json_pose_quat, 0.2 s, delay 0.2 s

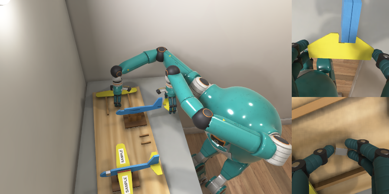R 443 -553 33, 8 10 -99, 60 79 13, 19, tips 0 -19 145, 12 15 145, -12 20 147. L 233 -307 123, 0 0 -100, -35 -94 0, 106, tips 0 62 145, 12 -60 147, -12 -61 147. Base. Camera 825 348 1022, -39 -60 -70, -84 54 1
{"right": {"position": [0.443, -0.553, 0.033], "rotation": [0.022, 0.320, 0.945, 0.062], "gripper": 0.019, "thumb": [0.000, -0.019, 0.145], "index": [0.012, 0.015, 0.145], "middle": [-0.012, 0.020, 0.147]}, "left": {"position": [0.233, -0.307, 0.123], "rotation": [0.002, -0.984, 0.178, 0.002], "gripper": 0.106, "thumb": [0.000, 0.062, 0.145], "index": [0.012, -0.060, 0.147], "middle": [-0.012, -0.061, 0.147]}, "base": [0.000, 0.000, 0.000]}

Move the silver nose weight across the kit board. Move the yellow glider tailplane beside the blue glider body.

{"right": {"position": [0.442, -0.556, 0.060], "gripper": 0.035, "thumb": [0.000, -0.027, 0.145], "index": [0.012, 0.025, 0.146], "middle": [-0.012, 0.026, 0.146]}, "left": {"gripper": 0.103, "thumb": [0.000, 0.060, 0.146], "index": [0.012, -0.058, 0.147], "middle": [-0.012, -0.060, 0.147]}}
